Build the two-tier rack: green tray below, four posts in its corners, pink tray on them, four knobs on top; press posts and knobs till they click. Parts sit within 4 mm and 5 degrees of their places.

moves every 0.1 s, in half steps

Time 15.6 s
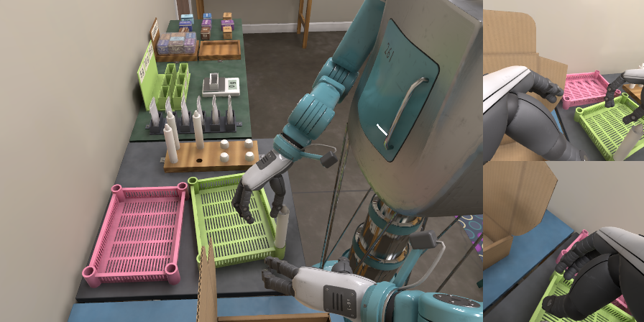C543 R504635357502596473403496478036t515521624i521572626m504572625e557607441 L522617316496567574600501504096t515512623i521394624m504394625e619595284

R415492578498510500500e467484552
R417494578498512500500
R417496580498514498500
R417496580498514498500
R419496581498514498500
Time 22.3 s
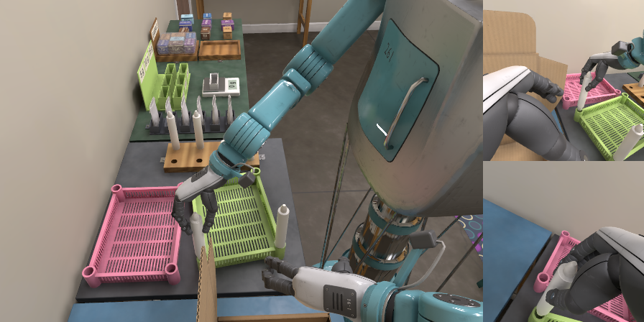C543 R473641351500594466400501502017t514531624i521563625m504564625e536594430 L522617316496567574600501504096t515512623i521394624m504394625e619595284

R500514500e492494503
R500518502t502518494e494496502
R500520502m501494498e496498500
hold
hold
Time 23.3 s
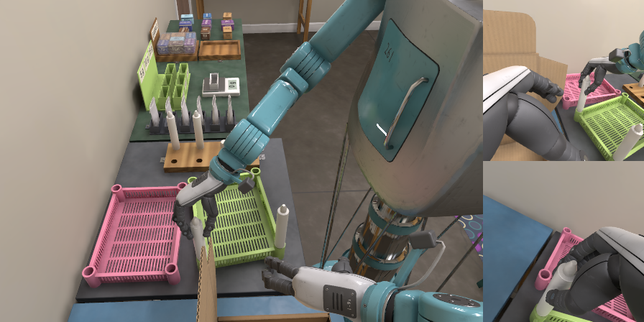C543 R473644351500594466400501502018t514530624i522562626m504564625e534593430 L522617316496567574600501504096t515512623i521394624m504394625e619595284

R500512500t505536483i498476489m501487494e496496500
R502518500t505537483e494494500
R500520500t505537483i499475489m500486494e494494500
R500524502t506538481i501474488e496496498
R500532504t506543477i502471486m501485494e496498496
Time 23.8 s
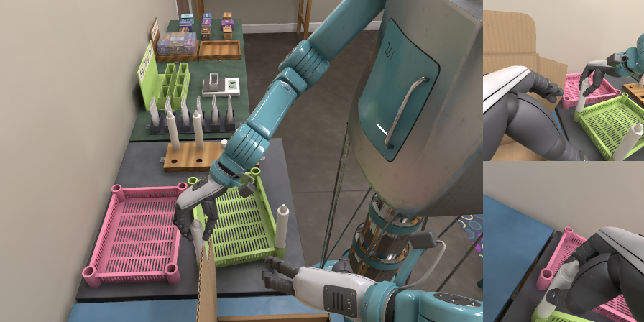C543 R473647350500594466400500501016t515531624i518561625m503563624e533591430 L522617316496567574600501504096t515512623i521394624m504394625e619595284

R502536504t507546473i501468484m502484493e498498496
R502538504t506548470i497470483m502483493e500498494
R502538506e502500494
R502538506
hold
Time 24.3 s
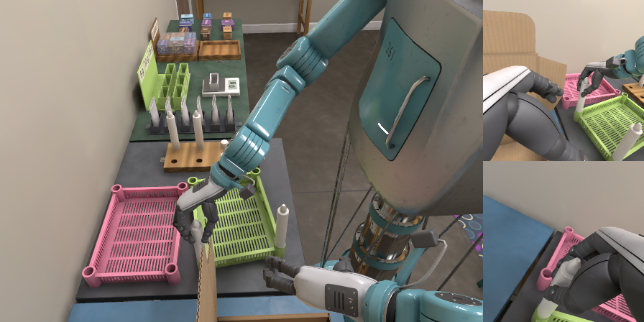C543 R472648350499594465400499501012t519532624i522557624m505562623e532590430 L522617316496568574600501504096t515512623i521394624m504394625e619595284

hold
R504518506t502534484i498481491m500489496
R504502506t500509498i499495499m500497500
R502498504t500499500i499501500m500501500
Rt499498500i497503500
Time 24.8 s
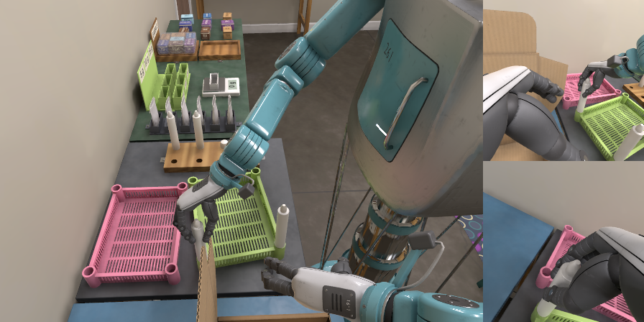C543 R473648351500594466400501502016t519530624i523558624m505563624e532590431 L522617316496567574600501504096t515512623i521394624m504394625e619595284

Rt500499500i499502500m500501500
R500500500t500499499i500502500m500502500
Rt499493499i499508500m500508500
R500496500t497490500i499513501m500513501
R500478500t497492500i499511501m499510501
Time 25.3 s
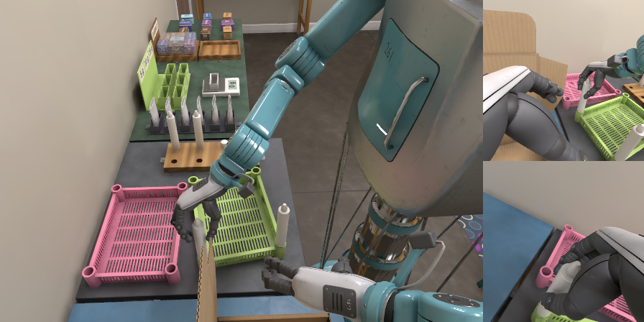C543 R473648351500594466400501502029t518524624i522566624m505570624e532590431 L522617316496567574600501504096t515512623i521394624m504394625e619595284

R498458502t497497501i499506501m499503502
R495436514m499498501
R490426533e477482544
R482442565502504500500m500498500e480484563
R474466592502510500500t500501500e491490575
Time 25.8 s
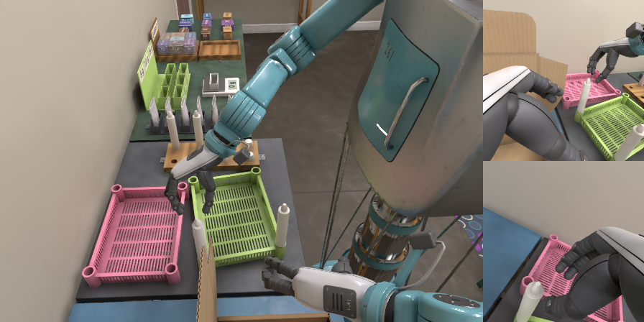C543 R470632361499594467400500504036t515521625i521572625m504573625e528587440 L522617316496567574600501504096t515512623i521394624m504394625e619595284

R469486606500516498500e501496576
R469494608500522498500e507498572
R469498608502526500500e510498565
R471500608502528500500e514498559
R473500608502530500500e516496557
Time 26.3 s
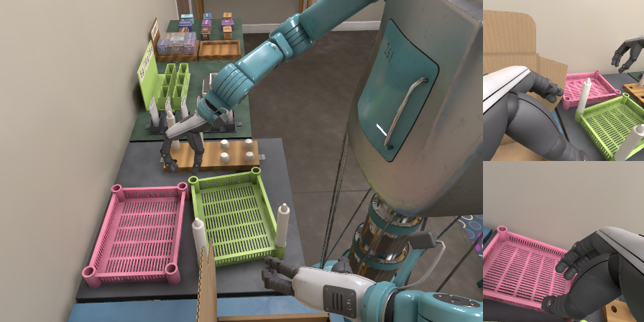C543 R462631389493595468403501525036t515521625i521572625m504572625e529586458 L522617316496567574600501504096t515512623i521394624m504394625e619595284

R477500610502532500500
R485498611502532500500
R491498613502532500500
R497500612502532500500e526492556
R503500612502532500500e528490556
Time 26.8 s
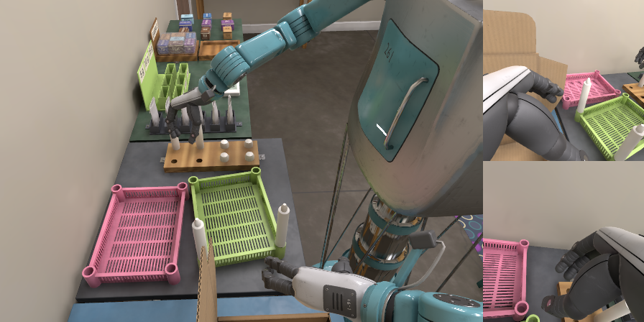C543 R459630418484595473414501551036t515521625i521572625m504572625e535585473 L522617316496567574600501504096t515512623i521394624m504394625e619595284

R507498612502532500500e530488554
R511500612502530500500e534488554
R511502612502526500500e533484552
R511508610502524500500e535484550
R509530602502520500500e535490540
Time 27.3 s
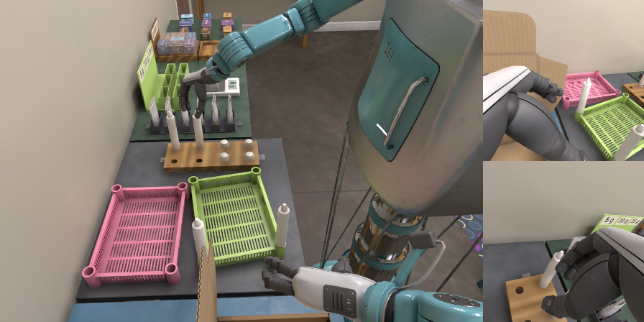C543 R461631447478595478429500571036t515521625i521572625m504572625e544582487 L522617316496567574600501504096t515512623i521394624m504394625e619595284

R508556588502514498500e532500528
R504578560e523512509
R502586532500502500500e515520491
R503574512e507522482
R502554502e503518484
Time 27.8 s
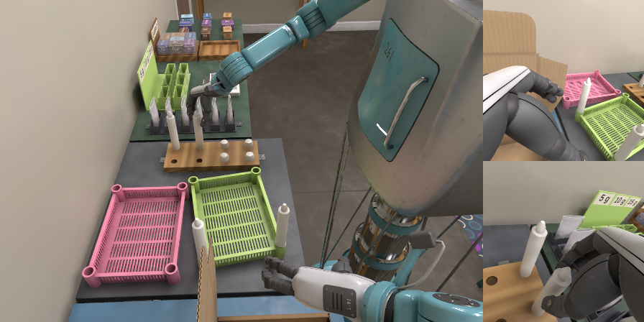C543 R462649458478595479432500574036t515521625i521572625m504572625e549584489 L522617316496567574600501504096t515512623i521394624m504394625e619595284

R500530500
hold
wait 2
R500500498
R498502498t500504500i500497500m500497500
Rt500506500i500495500m500495500
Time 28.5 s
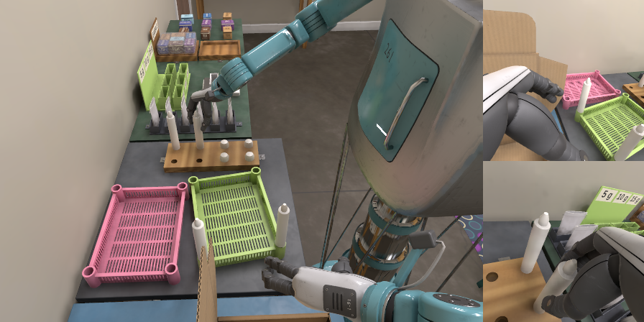C543 R462653458478595480432500574036t515521625i521572625m504572625e549586487 L522617316496567574600501504096t515512623i521394624m504394625e619595284

Ri500495500m500495500
Rt500505500i500495500m500495500
Rt500505500i500495500m500495500
Rt500505500i500495500m500495500
Rt500505500i500495500m500495500
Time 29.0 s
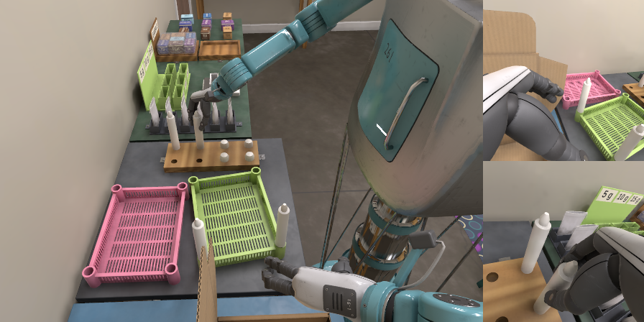C543 R462653458478595480432500574020t515529625i521564626m504564626e549586487 L522617316496567574600501504096t515512623i521394624m504394625e619595284

Rt500502500i500499500m500499500
Rt500508498i500495499m500498499
Rt501516495i499491497m500496498
R500498500t501520493i499487496m500494497
R500482500
R502464498t502519493i499486495m501492497
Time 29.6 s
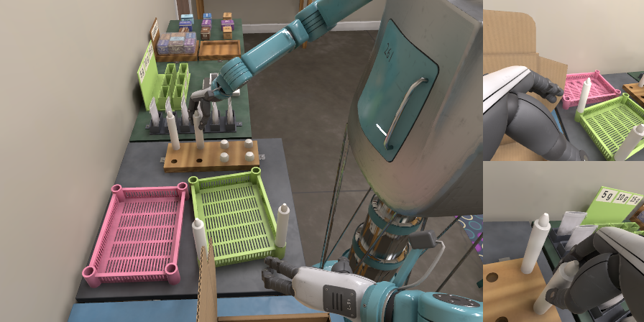C543 R462652458478595480432500574017t515531624i521563626m504563625e549586487 L522617316496567574600501504096t515512623i521394624m504394625e619595284

R507446488t502519494
R518438471500498500500
R533450448500492500500
R547470427500484500500
R557488420500478500500e510506499
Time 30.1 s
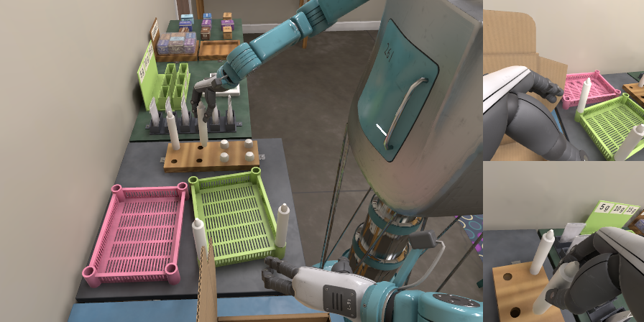C543 R467640450478595479430500571017t515531625i521563625m504563625e551584490 L522617316496567574600501504096t515512623i521394624m504394625e619595284

R563496420500476500500e512506501
R572500429500474500500e516506505
R580500437500474498500e523506509
R587500448500476498500e529502514
R591498458498478500500
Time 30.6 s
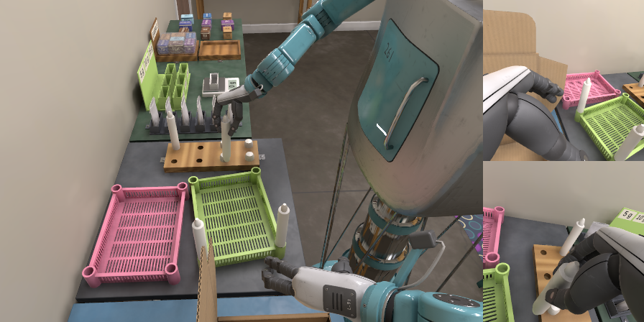C543 R488639430484595475415500552017t515531625i521563625m504563625e556585492 L522617316496567574600501504096t515512623i521394624m504394625e619595284

R588500466498484500500
R580504473
R559508480500496498500
R539510485
R520508493500500500500
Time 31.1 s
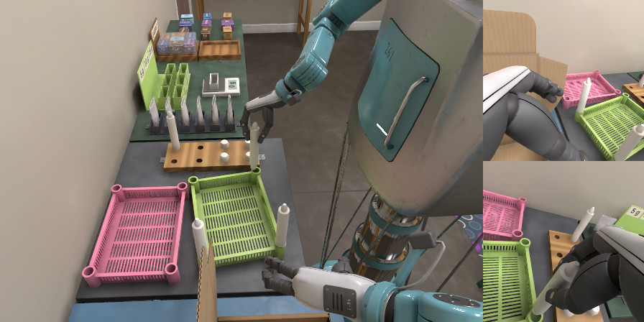C543 R505639424486595473411500545017t515531625i521563625m504563625e563587493 L522617316496567574600501504096t515512623i521394624m504394625e619595284

hold
hold
hold
R500502500504500498500
R500506500506500498500
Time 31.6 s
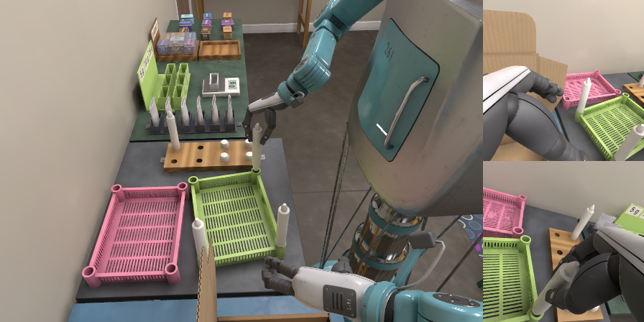C543 R507640424487596474411500546017t515531625i521563625m504563625e564588493 L522617316496567574600501504096t515512623i521394624m504394625e619595284

R500510500
R500512500
R500516500
R500516500
R500512500
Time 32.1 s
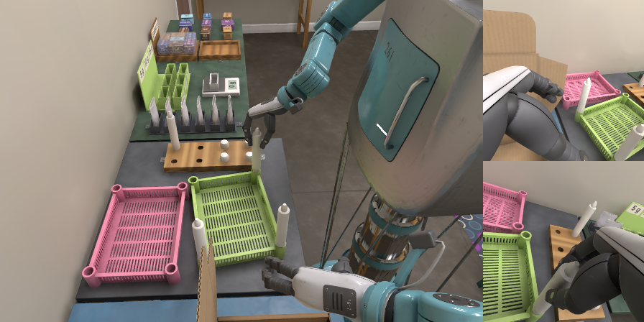C543 R506644424487596476411500546017t515531625i521563625m504563625e564589491 L522617316496567574600501504096t515512623i521394624m504394625e619595284

hold
hold
hold
R500506500t504532487i499479492m500489496e494498500
R500514500t507546473i498469484m501483492
R500518500t508550469i498466482m501481491
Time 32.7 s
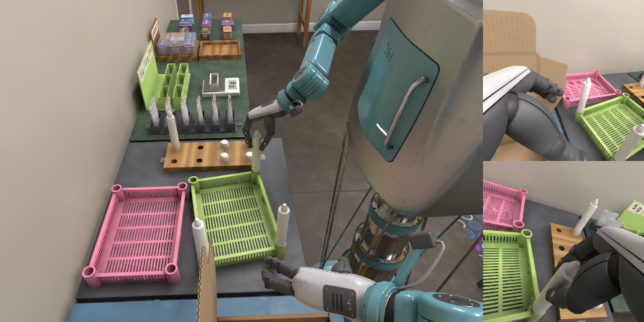C543 R506646424487596476411499546015t516532624i522562625m504563625e563590491 L522617316496567574600501504096t515512623i521394624m504394625e619595284

R500518500
R500518500t507548470
R502524500
R504528502
R504530502
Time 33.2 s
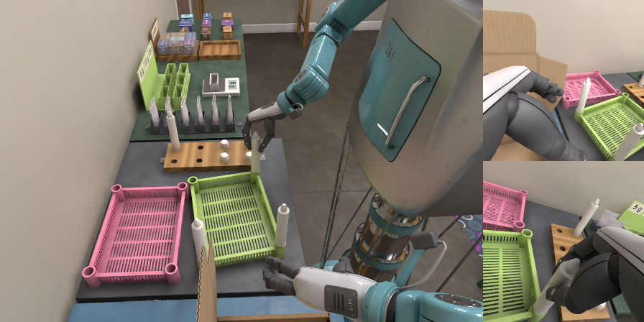C543 R506647424485596475411498546014t516533624i523562625m504563625e564590491 L522617316496567574600501504096t515512623i521394624m504394625e619595284

R504532502
hold
hold
R504516502t502527489i498482493m500490496
R504502502t500501500i500499500m500499500
R502500502t500499500i500501500m500501500
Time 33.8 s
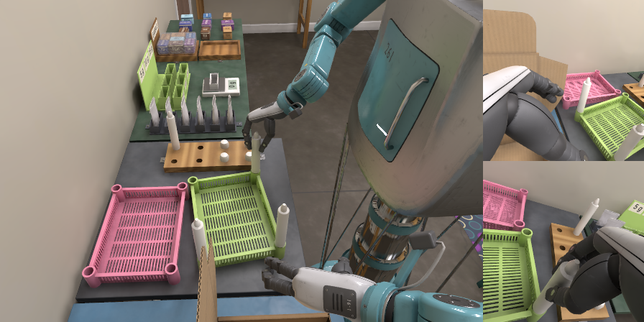C543 R506647424486596475411499546016t516532624i523563626m504563625e564590491 L522617316496567574600501504096t515512623i521394624m504394625e619595284

R502500500t500499500i500501500m500502500
Rt500499500i500502500m500502500
Rt500498500i500502500m500503500
R500500500t500491500i499508500m500509500
R500496500t499490500i499510499m500510500
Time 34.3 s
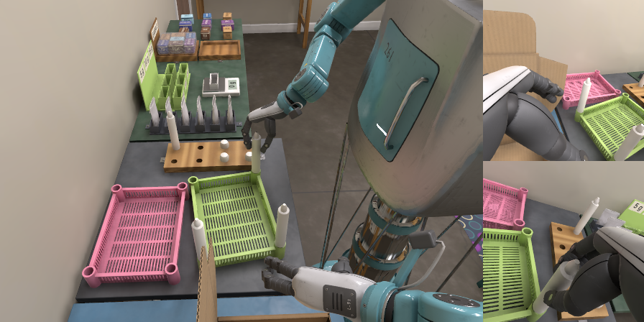C543 R506647424487596475411500546029t516526625i523569626m504570625e564590491 L522617316496567574600501504096t515512623i521394624m504394625e619595284

R500480500t499493500i498506500m500505500
R498460500i499501500
R496436502m500498500e483482511
R490422505e475476514
R467422518500502500500
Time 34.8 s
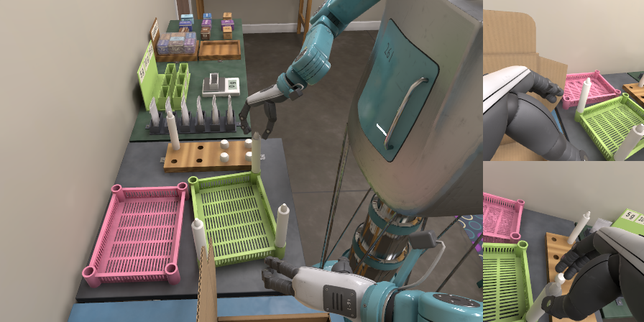C543 R505633424487596475411500546037t515521624i521572626m504573625e561587493 L522617316496567574600501504096t515512623i521394624m504394625e619595284

R442436530500506500500
R421462541498510500500
R409486548498512500500
R405502550498514502500
R405506550498516502500e474488496
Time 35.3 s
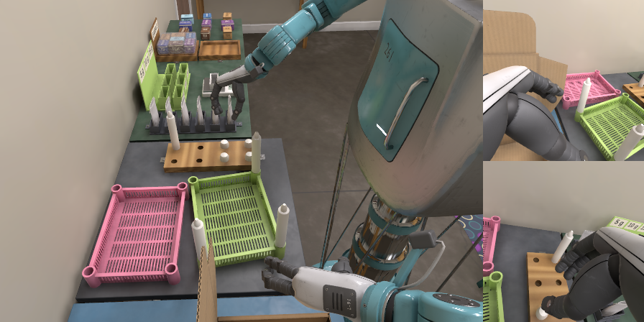C543 R483627436484596475416500555036t515521624i521572626m504573625e554581495 L522617316496567574600501504096t515512623i521394624m504394625e619595284

R407508550498518502500e471492490
R407510550498518502500e471496484
R407510548498516502500e469500480
R407510550498516504500e466500476
R407514550498516504500e464502470
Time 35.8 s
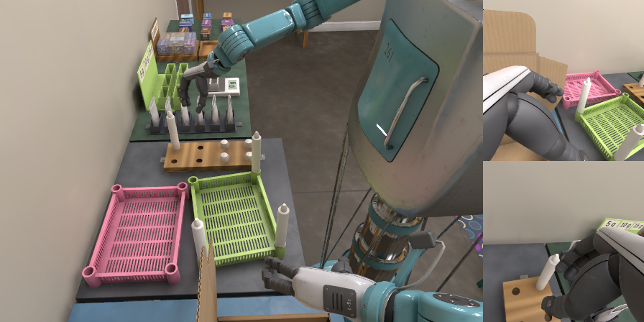C543 R459629449479595476425500567036t515521624i521572626m504573625e546580491 L522617316496567574600501504096t515512623i521394624m504394625e619595284

R411524548498514502500e462502464
R421546541498512502500
R436568532498510502500
R459582521500506502500
R481584511
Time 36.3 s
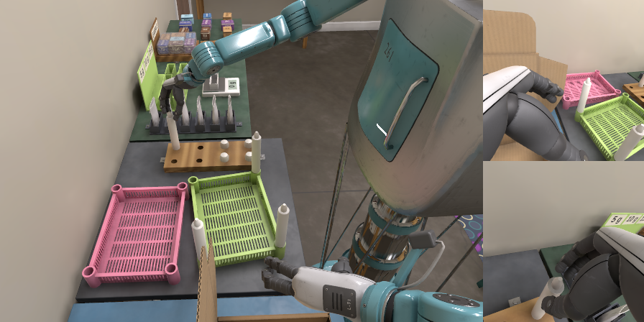C543 R442644457476594477431501573036t515521624i521572626m504573625e538583479 L522617316496568574600501504096t515512623i521394624m504394625e619595284

R494572504
R500552500
R502526500
R502510498
hold
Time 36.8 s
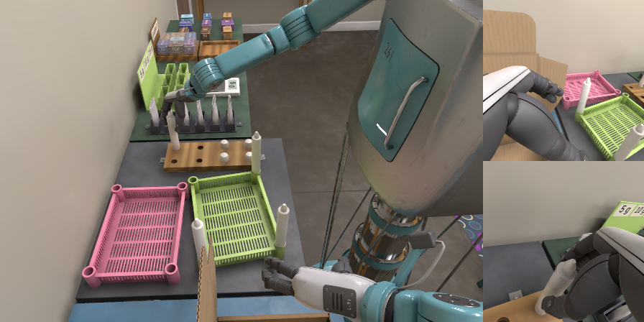C543 R442653457476594477431500573036t515521624i521572626m504573625e537586474 L522617316496567574600501504096t515512623i521394624m504394625e619595284

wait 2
Rt500505500i500494500m500495500
hold
Rt500505500i500494500m500495500
Rt500505500i500494500m500495500
Rt500504500i500494500m500495500
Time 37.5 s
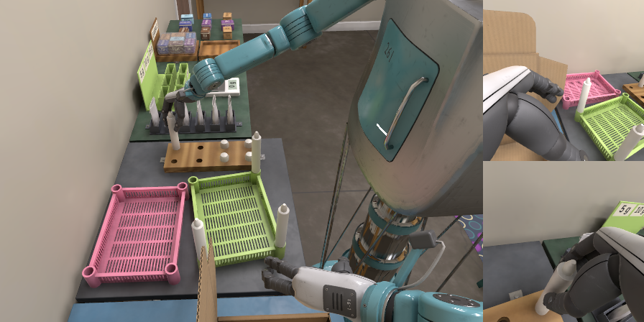C543 R442653457476594477431500573026t516526624i521566626m504568625e537586474 L522617316496567574600501504096t515512623i521394624m504394625e619595284

Rt500504500i500494500m500495500
Rt499500500i500498500m500495500
Ri500499499m500495500
Rt500502499i500497499m500499499
Rt501510498i499493498m500499499
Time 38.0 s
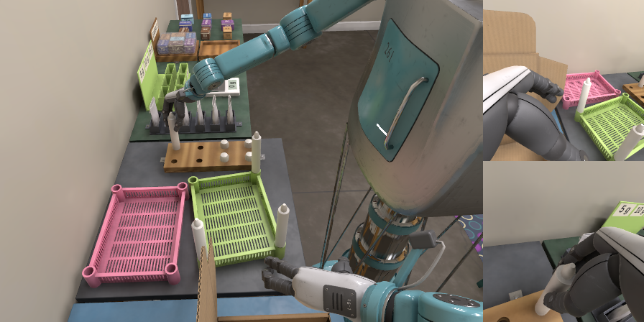C543 R442653457476594477431500573020t515526625i521562626m504561626e537586474 L522617316496567574600501504096t515512623i521394624m504394625e619595284

Rt501516496i499490497m500498498
Rt501516496i499490497m500496498
R500490500
R500470500t502514496
R507456486500498500500e504486524
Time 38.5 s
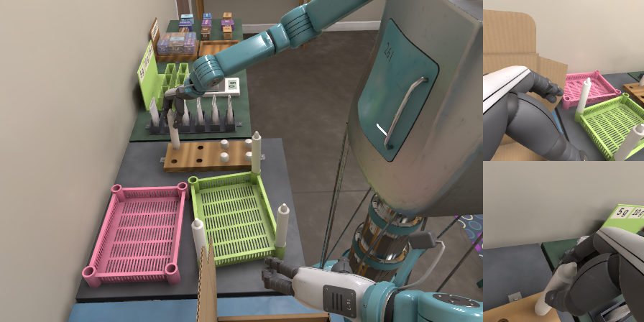C543 R442650458476594477431500573017t515529624i521561626m504562625e537586475 L522617316496567574600501504096t515512623i521394624m504394625e619595284

R519454455500494500500
R531462426500488500500
R540472405500478500500i499489496
R544482399500470500500t502516495i499488496m501495498
R545486397500466500500t502517495i499487496e504506498
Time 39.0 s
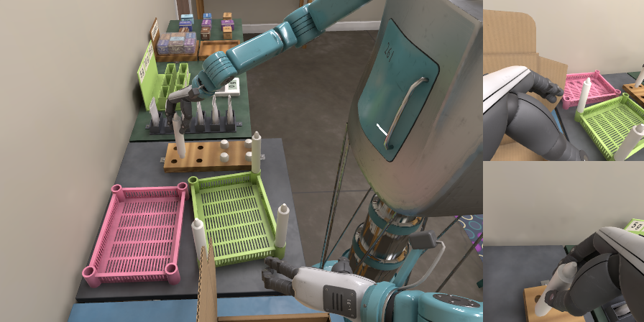C543 R451641436480594474420499560017t515529624i521561626m504562625e540586478 L522617316496567574600501504096t515512623i521394624m504394625e619595284

R544488399498470500500t502518495m500494498e499504492
R540490403498476498500e497510482
R535496420500484498500t502519494i500486495m500494498e496514476
R526504440e496514476
R516506465
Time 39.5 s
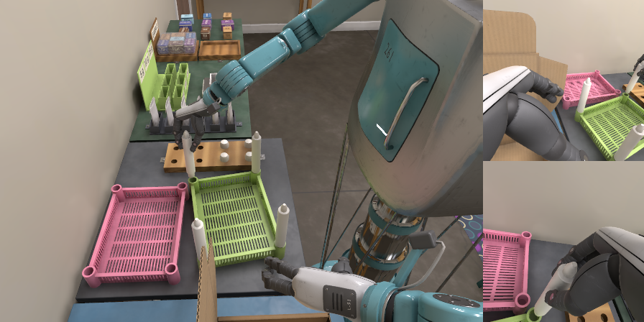C543 R460640415485594471412500547017t515529624i522560626m504561625e539589473 L522617316496567574600501504096t515512623i521394624m504394625e619595284

R507504486
hold
hold
R496502500500500498500
R494506500502500496500
R496510498502500496500
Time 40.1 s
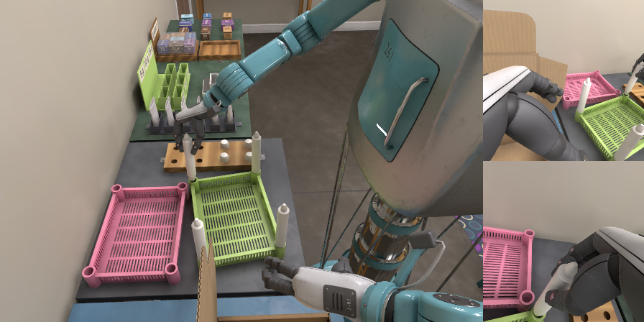C543 R460641415486595471412501547016t515529624i522560626m504561625e539589472 L522617316496567574600501504096t515512623i521394624m504394625e619595284

R498514500
R500516500
R502518500
R502518500
R502518502
